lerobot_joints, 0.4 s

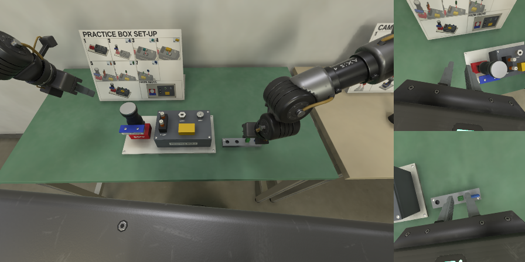R joints 99 21 -123 131 -66 -37 11, 454 -175 81, 41 4 -91, 9 -100 0, 28. L joints 109 73 -99 127 -72 -6 -54, 482 401 229, 43 -13 -89, -30 -95 0, 27. Torso joints 758. Head 5 58. Camera 118 5 619, 52 4 -85, 8 -100 0
{"right_j1.pos": 98.8, "right_j2.pos": 21.0, "right_j3.pos": -123.4, "right_j4.pos": 131.5, "right_j5.pos": -65.9, "right_j6.pos": -36.7, "right_j7.pos": 11.3, "right_grip.pos": 25, "left_j1.pos": 109.1, "left_j2.pos": 73.0, "left_j3.pos": -99.2, "left_j4.pos": 127.0, "left_j5.pos": -72.3, "left_j6.pos": -6.2, "left_j7.pos": -53.7, "left_grip.pos": 25, "t1.pos": 758.2, "pan.pos": 4.6, "tilt.pos": 58.3}

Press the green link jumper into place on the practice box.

{"right_j1.pos": 93.7, "right_j2.pos": 20.5, "right_j3.pos": -124.5, "right_j4.pos": 128.0, "right_j5.pos": -64.8, "right_j6.pos": -40.6, "right_j7.pos": 9.8, "right_grip.pos": 25, "left_j1.pos": 109.2, "left_j2.pos": 73.0, "left_j3.pos": -99.2, "left_j4.pos": 127.1, "left_j5.pos": -72.4, "left_j6.pos": -6.2, "left_j7.pos": -53.7, "left_grip.pos": 25, "t1.pos": 758.2, "pan.pos": 4.6, "tilt.pos": 58.3}
